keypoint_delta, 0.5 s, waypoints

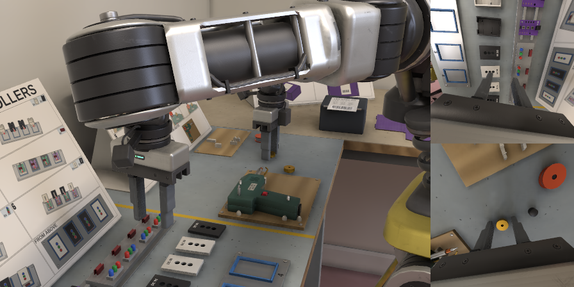R 131 480 1182, 0 100 -1, 48 1 88, 38. L -98 394 711, 0 100 0, -87 0 50, 41. Base. Camera 495, 0 36 93, 100 1 0

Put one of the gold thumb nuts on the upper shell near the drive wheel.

R498481496514499522488499479 B500500500
